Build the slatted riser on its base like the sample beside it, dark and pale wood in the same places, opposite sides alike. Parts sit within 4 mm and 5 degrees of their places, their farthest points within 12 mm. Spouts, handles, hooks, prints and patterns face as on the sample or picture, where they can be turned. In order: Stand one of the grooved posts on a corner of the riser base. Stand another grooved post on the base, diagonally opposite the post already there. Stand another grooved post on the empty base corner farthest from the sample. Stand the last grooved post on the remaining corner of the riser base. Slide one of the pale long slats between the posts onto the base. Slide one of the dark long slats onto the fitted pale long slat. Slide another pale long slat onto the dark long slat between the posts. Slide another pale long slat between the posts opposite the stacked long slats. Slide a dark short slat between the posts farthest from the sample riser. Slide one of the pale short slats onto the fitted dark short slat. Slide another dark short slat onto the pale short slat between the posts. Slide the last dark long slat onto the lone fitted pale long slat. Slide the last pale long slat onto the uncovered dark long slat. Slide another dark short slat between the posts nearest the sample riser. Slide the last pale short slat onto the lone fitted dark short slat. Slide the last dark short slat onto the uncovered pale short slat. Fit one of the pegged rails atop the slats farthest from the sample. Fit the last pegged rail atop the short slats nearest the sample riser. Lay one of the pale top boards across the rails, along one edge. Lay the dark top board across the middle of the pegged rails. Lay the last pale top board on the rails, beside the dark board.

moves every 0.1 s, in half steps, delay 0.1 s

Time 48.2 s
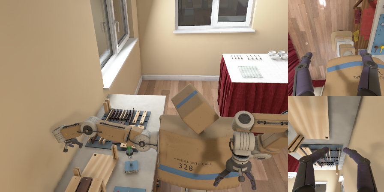C531 R367772558508588546402498520039t500472646i500528647e416699507 L579709417500600500401500515126t500575646i500426647e633645430

R498514534
R501512516504500501500
hold
hold
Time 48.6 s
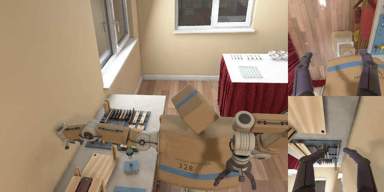C531 R366774565508587549402498519039t500472646i500528647e416703508 L580710417500600500401500515126t500575646i500426647e633645430

hold
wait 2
R504498499
hold
R506498499
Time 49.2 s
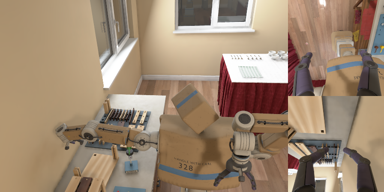C531 R366774565508587549402498519039t500472646i500528647e416703507 L579710417500600500401500515126t500575646i500426647e633645430

hold
hold
hold
B499500500
B494500500
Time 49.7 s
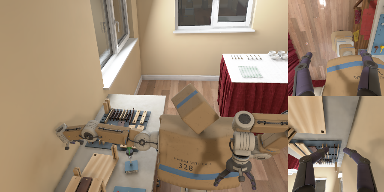C531 R366774565508587549402498519039t500472646i500528647e416703508 L579710417500600500401500515126t500575646i500426647e633645430

B486500500
B478500501
R505496507498500500500 B471500501
R504496503 B464500501
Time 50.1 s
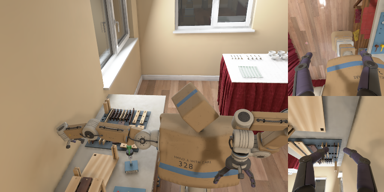C531 R367774571508587549402498519039t500472646i500528647e417703516 L581709424500600500401500515126t500575646i500426647e635645439

B457500501
B451500501
B447500501
B441500501
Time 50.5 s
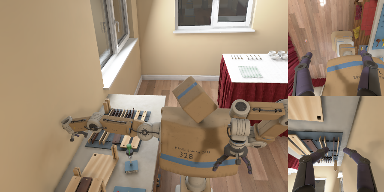C531 R370774589508587549402498519039t500472646i500528647e420703535 L584709442500600500401500515126t500575646i500426647e638645459

B436500501
B434500501
B429500502
B429499502
